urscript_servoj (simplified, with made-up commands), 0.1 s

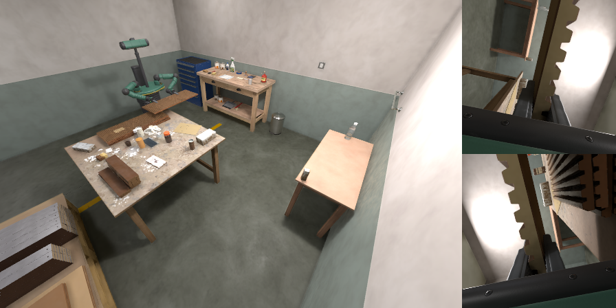R joints 59 85 46 139 146 88 32, 552 -201 999, 100 -1 0, 0 0 -100, 17. L joints 61 87 47 138 144 86 30, 551 201 997, 100 -1 0, 0 0 100, 17. Torso joints 678. Base. Camera 2879 -1453 2123, -44 60 -67, 80 60 0
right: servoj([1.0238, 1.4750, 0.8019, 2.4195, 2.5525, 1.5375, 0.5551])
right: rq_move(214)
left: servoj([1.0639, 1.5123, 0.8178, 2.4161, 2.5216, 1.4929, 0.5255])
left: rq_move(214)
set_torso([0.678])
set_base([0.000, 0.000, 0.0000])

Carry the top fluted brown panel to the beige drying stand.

right: servoj([1.0218, 1.4912, 0.7856, 2.4087, 2.5015, 1.5618, 0.5637])
right: rq_move(254)
left: servoj([1.0592, 1.5283, 0.8002, 2.4039, 2.4690, 1.5186, 0.5282])
left: rq_move(254)
set_base([0.005, 0.060, 0.0000])
